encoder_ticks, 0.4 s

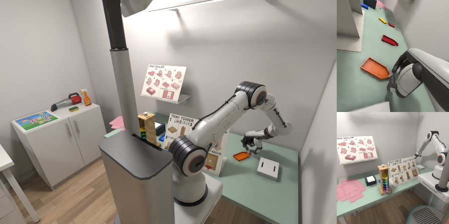R joints 20 54 79 27 67 -132, 678 -83 824, -6 3 -100, 42 91 0, 3, tips 24 49 154, 26 85 156, 9 61 99, -14 57 88, -30 56 81. Torso joints 571. Base. Camera -331 -280 1561, 66 62 -42, 66 -75 -5
2279,2665,2947,2361,2814,546,3,24,49,154,26,85,156,9,61,99,-14,57,88,-30,56,81,571,0,0,2048

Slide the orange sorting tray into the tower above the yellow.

2281,2712,2873,2300,2894,588,13,24,43,155,25,90,156,9,61,105,-14,57,93,-30,56,84,571,0,0,2048
